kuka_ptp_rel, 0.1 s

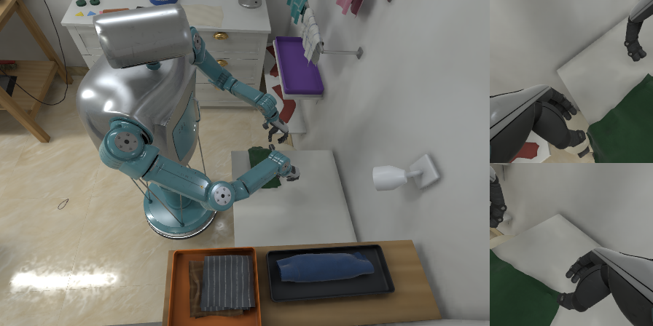R joints 64 5 -77 62 43 -57 47, 552 31 74, -20 8 -98, 94 28 -17, 33, tips 15 23 125, 21 71 126, 4 71 125. L joints 22 29 -27 105 17 -80 51, 481 221 75, -12 -18 -98, -95 -28 17, 33, tips 15 -23 124, 21 -71 125, 4 -71 125. Torso joints 298. Base. Camera 427 -540 1079, -5 51 -86, 97 23 8

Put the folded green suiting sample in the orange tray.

R: GRIP(32.9)
L: PTP_REL {A1 -1.28, A2 -2.92, A3 3.17, A4 0.01, A5 -1.82, A6 -0.82, A7 -3.32}
L: GRIP(32.6)
